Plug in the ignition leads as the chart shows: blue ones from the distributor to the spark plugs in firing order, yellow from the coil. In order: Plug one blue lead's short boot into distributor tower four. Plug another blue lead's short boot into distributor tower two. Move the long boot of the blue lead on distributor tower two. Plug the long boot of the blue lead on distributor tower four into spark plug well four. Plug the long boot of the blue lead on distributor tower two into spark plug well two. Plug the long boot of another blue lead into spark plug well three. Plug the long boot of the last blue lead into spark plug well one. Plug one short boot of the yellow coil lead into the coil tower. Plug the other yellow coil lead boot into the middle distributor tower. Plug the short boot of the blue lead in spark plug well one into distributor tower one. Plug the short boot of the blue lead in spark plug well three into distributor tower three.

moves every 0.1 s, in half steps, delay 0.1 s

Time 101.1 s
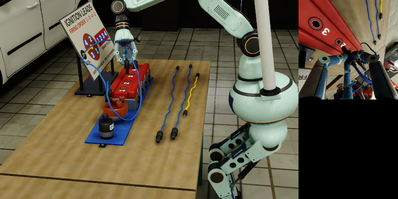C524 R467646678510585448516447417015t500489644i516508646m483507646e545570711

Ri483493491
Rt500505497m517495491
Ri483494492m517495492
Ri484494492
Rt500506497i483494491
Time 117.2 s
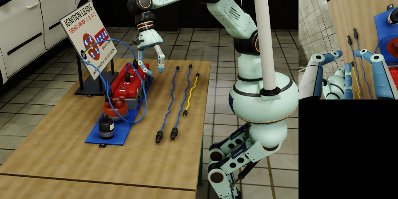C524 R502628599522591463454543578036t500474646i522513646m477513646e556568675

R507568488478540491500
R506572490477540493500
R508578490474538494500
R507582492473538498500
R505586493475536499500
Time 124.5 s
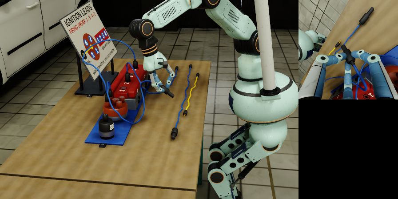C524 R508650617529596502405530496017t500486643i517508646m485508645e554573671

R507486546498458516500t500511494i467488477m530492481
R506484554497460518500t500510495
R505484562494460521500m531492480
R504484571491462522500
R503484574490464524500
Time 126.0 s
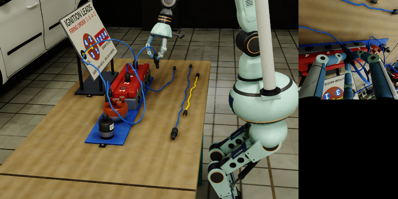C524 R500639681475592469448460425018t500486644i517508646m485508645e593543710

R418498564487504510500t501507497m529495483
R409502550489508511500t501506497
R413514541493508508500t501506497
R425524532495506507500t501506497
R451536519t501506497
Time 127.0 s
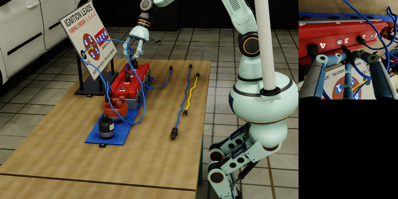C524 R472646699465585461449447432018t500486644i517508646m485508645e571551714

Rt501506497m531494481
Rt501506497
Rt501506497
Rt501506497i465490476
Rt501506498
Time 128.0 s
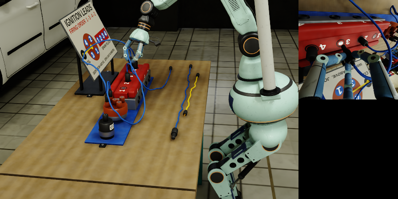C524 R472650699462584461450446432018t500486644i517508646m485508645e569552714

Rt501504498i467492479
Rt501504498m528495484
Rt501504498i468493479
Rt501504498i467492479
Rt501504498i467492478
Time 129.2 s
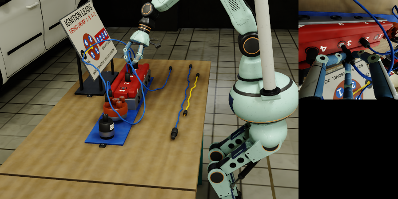C524 R472652699462584462450447432018t500486644i517509646m485508645e569552714

R500512500t501504498i466492477m529494483
R500512500t501504498
R500508500t501504498m530494482
Rt501506498i465490475m532493479
Rt501506498i464490475m533492479
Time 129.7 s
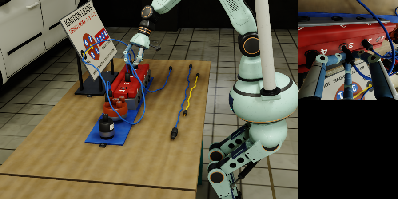C524 R472655699462584462450447431018t500486644i517509646m485508645e567553714

Rt501506498i464490474
Rt500516490i471484480m527485481
R500506500t500515491i472485481m526486482
R500512500m525487483
R498514499
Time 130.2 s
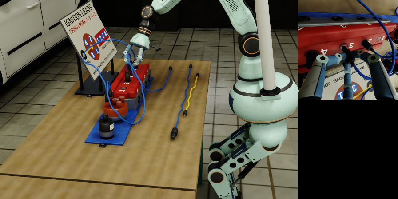C524 R472655699462584462450447431017t500486643i517508646m484507645e567553714

R498514499t500515491i470485479m527486481
R500516500t500516490i469484478m528486479
R500516500
R500518500t500516490i469483477m529485479
R498520499t500517489i467482475m531484477
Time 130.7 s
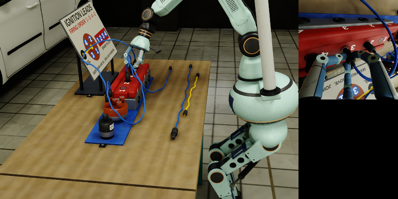C524 R472658699462584462451446431017t500487642i517509646m484507645e566554715

R498524499t500518489i466481474m532484476
R498524499i466481473m532484475
R498522499
R498520499
R498514499
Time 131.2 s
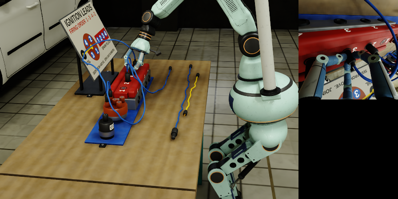C524 R472661699462584462451446432016t500488642i516510645m484506644e564555715

R498508499
R498504499
R498502499
R498498499
hold
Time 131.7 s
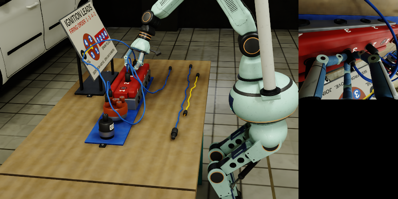C524 R472661699462584462451447431016t500488642i516510645m484506644e564555715

R500498500
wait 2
Rt500510495i481489489m518492490
Rt500501500i499500500m501500500
Rt500498500i502501500m498501500
Rt500496500i503502500m497502500
hold
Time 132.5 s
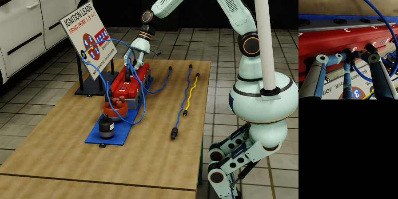C524 R472661699462584462450447431020t500486643i518510646m482506645e565554715

hold
R500500500i501501500m499501500
Rt500496502i502501500m498503501
Rt500494503i502501500m498504501
Rt500493503i502501500m498504501
R503490503t500495502
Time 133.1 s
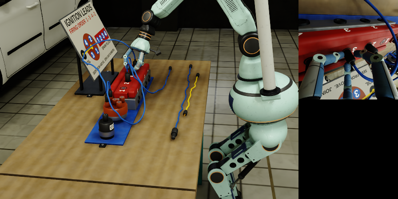C524 R472661699462584462450447431030t500479645i522512646m479510646e565554715

R510470508t500497501m499502501
R516452513500506500500
R520438514501516498500t500499500
R521432513504528495500
R519428507506538491500
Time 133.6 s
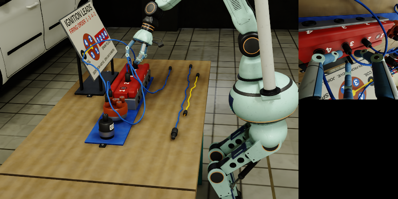C524 R476649702459585466444447436035t500475646i522513646m478513647e573550714

R517428500506542490500
R517428496507546488500
R515430489505546487500
R511432483505546487500
R510434476503546486500
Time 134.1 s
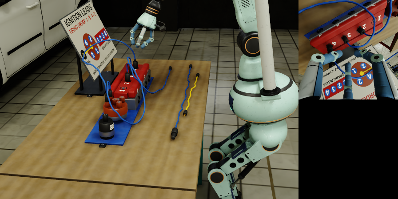C524 R480629701459590488418457462035t500474646i522513646m478513647e588544711

R511440468504544484500
R514448458502546484500
R516456448500546483500
R519466443499544482500
R521474437499544482500
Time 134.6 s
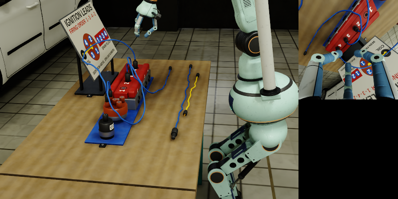C524 R485615690471595505404471499035t500474646i522513646m478513647e588544709

R521482435497544481500
R522486434495544481500
R523492432492542482500
R523496432490542481500
R524496430488542480500
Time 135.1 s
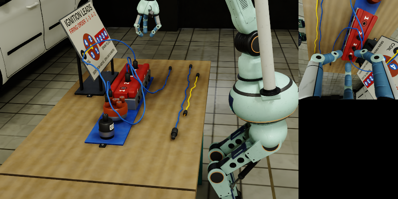C524 R491610673490599509409487539035t500474646i522513646m478513647e578548702

R524498428486540481500
R527500427485540483500
R528500425483542483500
R527500422481540482500
R529502421479538483500
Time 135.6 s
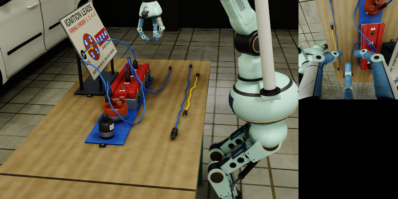C524 R499610652508600496431509572035t500474646i522513646m478513647e571552696

R530502419478538485500
R533502416475538486500
R534508410472538489500
R534516408471538491500
R536530409471538491500
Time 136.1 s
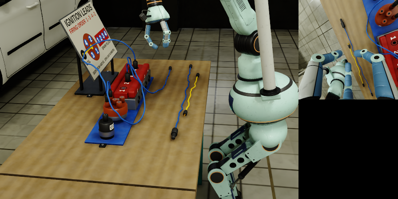C524 R509612625515593467466536587035t500474646i523513646m478513647e573551693

R534546415471536493500
R530564424470534494500
R525582437471532497500
R519596452472530500500
R513604467473528502500
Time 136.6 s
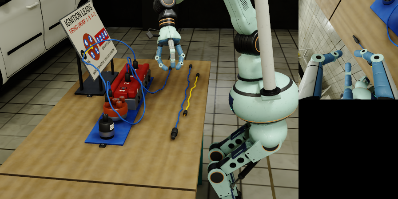C524 R516628605507582444493557582035t500474646i523513646m478513647e576550694

R511610478475526503500
R509612484477524504500
R505608487481522503500
R504604491488518504500
R503590497491512505500
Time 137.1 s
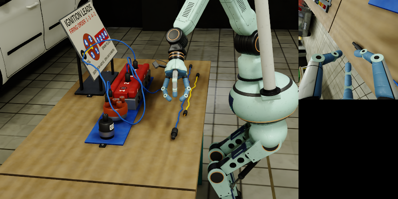C524 R519656598493569428509573568035t500474646i523513646m478513647e571553689

R501570503
R499544504499504502500
R499520502
hold
hold
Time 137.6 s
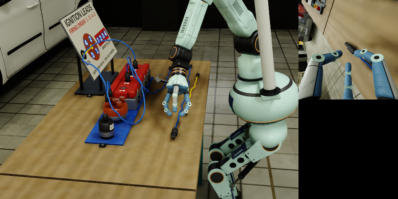C524 R519669598488566426511575565035t500474646i523513646m478513647e564559683

hold
hold
R500510485500498500500
R497522471
R496534462
R496542462502498501500
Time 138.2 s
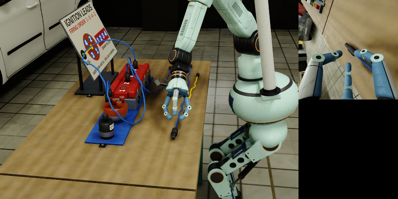C524 R519673594489567426511575566035t500474646i523513646m478513647e562561681

R496542473
R498540484
R500532494
R501522498
R500512500
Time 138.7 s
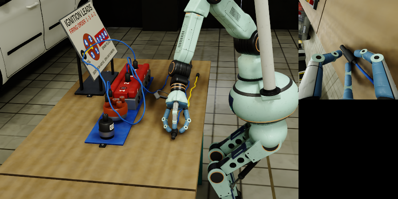C524 R518683589489567427510574566035t500474646i523513646m478513647e557568673

hold
Ri500502501m499502500
Rm499503500
Ri500503501
Rm500504501
Ri501504501
Rm500504501
Rt500504500i496500501m504501501
Rm504499501
Rt500504500i496499500
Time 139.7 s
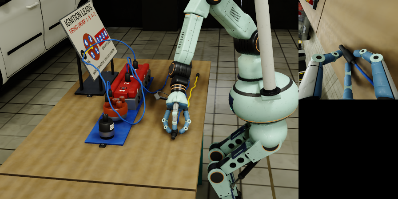C524 R518683589489567427510574566032t500476646i521511647m479511646e556569673

Rt500504500i495499500m505498500
Rt500502500i496499499m504499499
Rt500510495i485492492m515493492
Rt500520489i473486482m527486482
Rt500523487i470484478m531484478
Rt500522487i468484477m532484476
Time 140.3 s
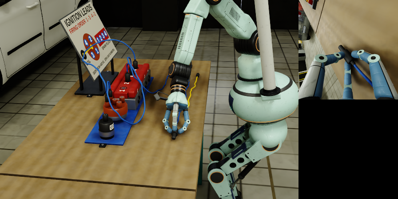C524 R518684589489567427510574566019t500484644i516507645m483507645e556569672

Rt500521488i467485475m534483474
Ri466485474m534483473
hold
hold
R500484500
R499464502
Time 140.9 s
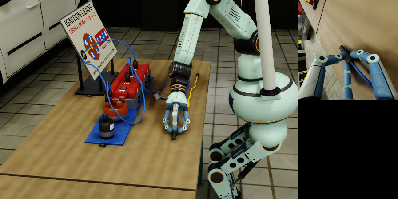C524 R518683589489567426510574566017t500485643i516506645m483507645e556569673

R498440506
R497424512503498499500t500517490i466486475m535484473
R496412520507494499500
R491404529514492497500
R486402535519490497500t500516491i466487475m535485474
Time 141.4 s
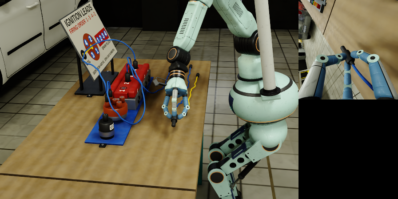C524 R517667591490569428509573568016t500487642i516506645m483507645e564560680

R481410542525490497500
R474422550529490497500
R464430557535490499500
R466448553539490498500i466488475m534486474
R470466544544492498500
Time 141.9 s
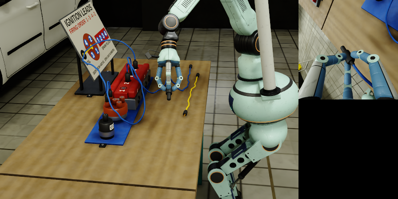C524 R512643604498584445503555584016t500487642i516507645m483507645e572552690

R473480536548494498500t500515492m534486475
R475486531548494500500
R476490529547494501500
R476492527547496501500
R474492528547494501500t500513493i465489475
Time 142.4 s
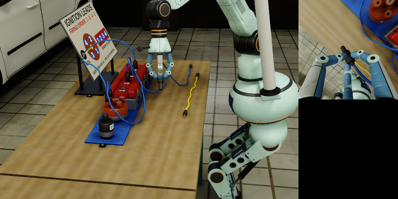C524 R504637615500599483498517599016t500487643i516507645m483508645e567557683

R471492529547492501500
R464490537545492501500
R456486545544488503500t500512494i466489476m534487475
R444480553540482503500
R433474559535478503500
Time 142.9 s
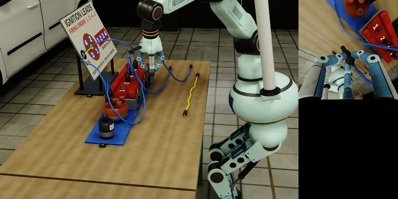C524 R494634626497597524491476597016t500487643i515508645m483508645e559567671

R426474561526474504500
R424476562522470504500t500511495i467490477m534488476
R425488565519464506500
R432508563516462504500
R451530552509458504500t500509495i468491478m533488477
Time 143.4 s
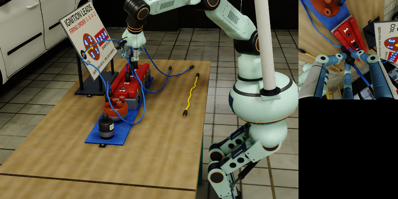C524 R474627644484588544470453583017t500487643i515508645m483508646e553574670

R473548536506456502500t500508496i468492479m533489478
R488558525506456502500i469492480m532490479
R493566519503460503500t500507497
R497562512501474503500
R500550506500490500500
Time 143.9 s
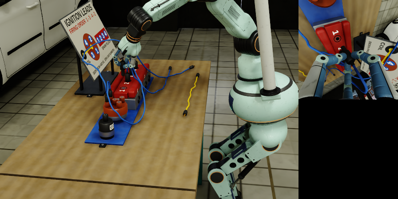C524 R466640653465585540443447563017t500487643i515508645m483508646e556566679

R500530500t500506497i470493481
Rm532491479
R502500501
Rt500505498
hold
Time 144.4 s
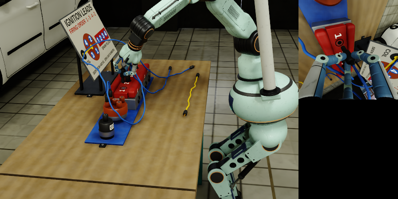C524 R465647654463585538440447560017t500487643i515508645m483508646e556567679

hold
R498512499496500494500
R496520499492500488500
R496516500t500515492i474486483m529486482
Rm528486482
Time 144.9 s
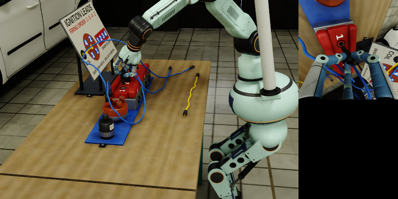C524 R465649654467587535438451562017t500486643i515508645m483508646e554568679

hold
hold
Rt500513493i475488484m527487483
Ri475488485m527487484
Ri476488485m526488484
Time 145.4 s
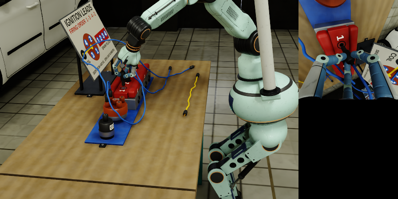C524 R465650654467588535438452562017t500487643i516507645m483507646e554568679

Rt500512493
Rt500512494i476489486m525488485
Rt500511495i477490487m524489486
R501508498i478490487
R499516497502500501500m523489487
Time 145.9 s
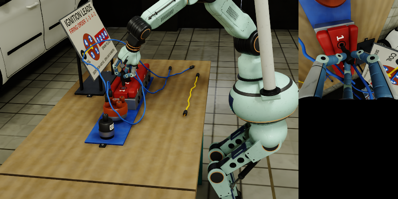C524 R465650654467588535438452562017t500487644i516507646m483507646e554568679

R498516499t500510495i479490488
R500512500i480491489m522490488
R502510501t500509496i481491490m521491489
R500510500t500508496i482492490m520491490
R500508500
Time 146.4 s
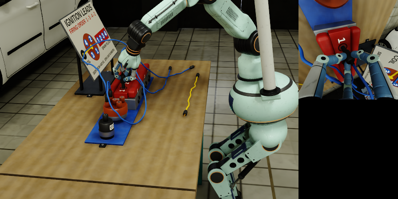C524 R465654654467588535438452562017t500487644i516507646m482508646e553569679

Rt500507497i483492491m519492491
Ri483493492m518492491
Rt500506497i484493492
R500502500t500508496i481492490m520491489
R500506500t500517490i471486480m531485479
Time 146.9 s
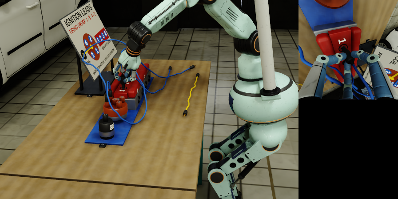C524 R465654654467588535438452562018t500486644i516507646m482508647e553570678

R500510500t500523486i464482472m537481471
R500514500t500523485i464482471m537481470
R499516502t500522486
R499518502
R500516500
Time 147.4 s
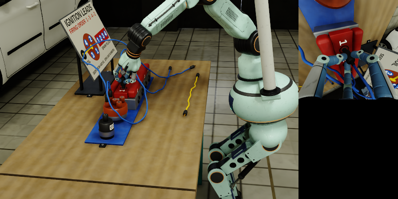C524 R465657654467587536438452562015t500489643i516507646m483507646e552570678

R499518502
R499522502
R499526504
R497528503
R498520510t500511494i471488478m527495483
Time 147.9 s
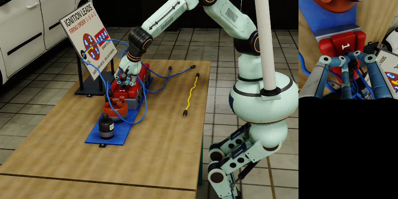C524 R465661652467588535438452562000t500498637i509499642m491495640e551571677

R498516510500500500500t500506498i477493485m523498488
R498512506t500485509i504508505m496513507
R497506503t500490506i497505501m503509503
R497500503t500492505i496503500m504509502
R497496503t500498502i493501498m507507500
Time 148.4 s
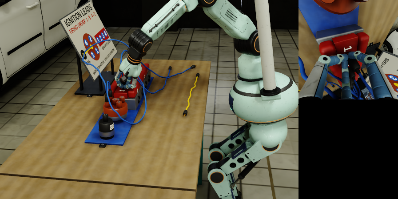C524 R466662652467588535438452562007t500490643i511502644m488496643e551572677

R496494505t500496503i503506503m497510504
R499500502i504508503m496512505
Rt500496502i505509503m496514504
Ri503508501m497514503
Rt500496502i501505501m498515503
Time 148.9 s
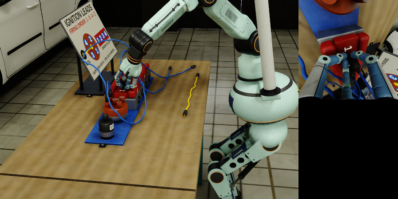C524 R466662652467588535438452562013t500488646i515509647m485500646e551572677

Rt500495502m499516503
R500500500500500500500i500501500m500516503
Rt500494502i499499499m501517503
R497502501t500493502i498498499m504513501
Rt500493502i498497499m507509499
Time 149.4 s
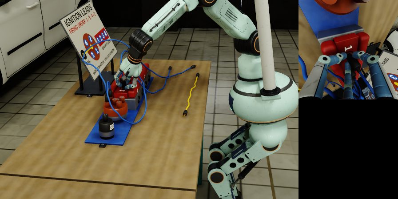C524 R466662652467588535438452562022t500487646i516511648m479514650e551572677

Rt500493502i497497499m509504498
Rm511501497
Rt500491502i498499498m510500496
Rt500481502i506504499m502504496
Rt500479502i507505498m502504495
